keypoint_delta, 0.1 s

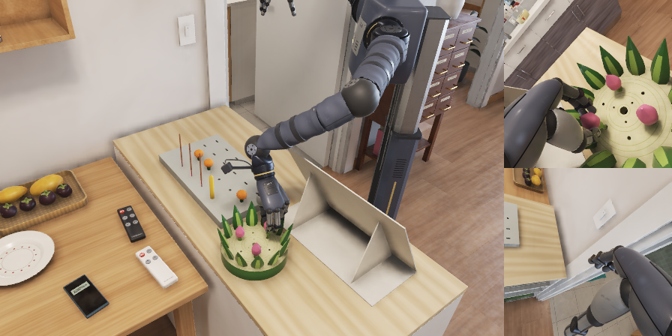R 109 504 1662, 0 100 0, -100 0 6, 96, tips 15 -12 123, 21 106 124, 4 106 125, -13 107 122, -28 104 102. L 59 864 881, 2 100 -2, -41 3 91, 20, tips 15 -30 124, 24 -64 125, 7 -66 125, -10 -40 62, -21 -39 56. Base. Camera 959, 1 60 80, 100 -2 0

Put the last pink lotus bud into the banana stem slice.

L500503500506500486494501513t500496499i500502499m500502499r500500500l500500501 B500500500
